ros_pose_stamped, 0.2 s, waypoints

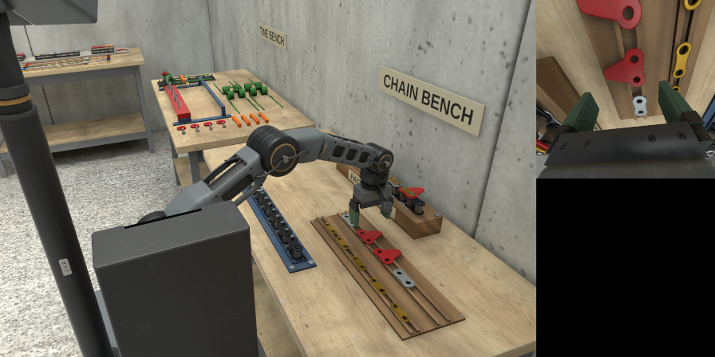R 148 -592 76, 0 1 -100, 5 100 1, 92. Base. Camera -707 47 770, 82 -31 -47, -38 -93 -4
pose: {position: {x: 0.1483, y: -0.5917, z: 0.0762}, orientation: {x: 0.026, y: 1.000, z: 0.003, w: 0.002}}
gripper: {position: 0.0924}
base: {forward: 0.0000, left: 0.0000, turn_left: 0.000}

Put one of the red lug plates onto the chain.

pose: {position: {x: 0.1422, y: -0.5953, z: 0.0571}, orientation: {x: 0.026, y: 1.000, z: -0.002, w: -0.001}}
